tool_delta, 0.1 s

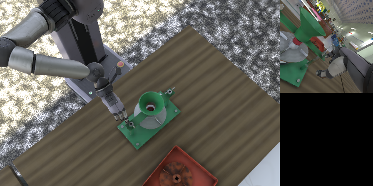R -66 980 303, 17 95 -26, 52 -31 -80, 32, tips 12 10 105, 12 73 105, 5 37 63, -8 34 56. Base. Camera 1139, 0 93 37, 100 0 0

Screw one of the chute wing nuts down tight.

R530504502500500500498t500500500i500494500m500501500r500500500 B500500500
